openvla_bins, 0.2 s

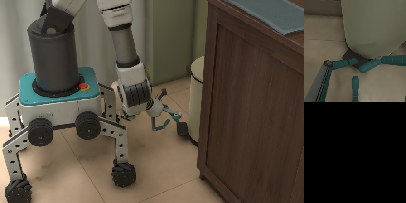R 112 88 1998, 63 38 68, 16 79 -59, 9, tips 0 0 200, 13 8 146, -14 8 146. Camera 1293, 0 -83 -56

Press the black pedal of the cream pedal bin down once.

129 129 131 131 124 128 13 128 128 128 128 128 128 128 128 128
